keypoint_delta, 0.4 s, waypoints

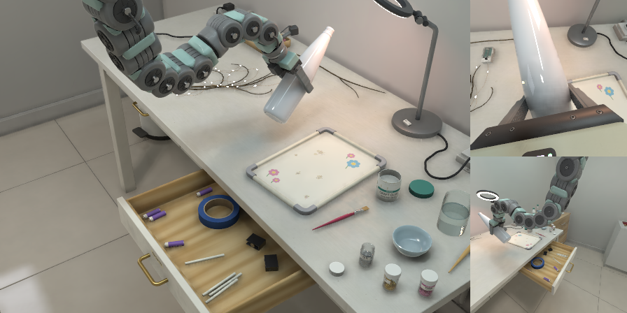R 180 857 1527, 47 84 25, 63 -12 -77, 85. Base. Camera 1137, -1 60 80, 100 2 0

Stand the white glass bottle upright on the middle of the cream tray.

R510506403593424523549429517 B500500500
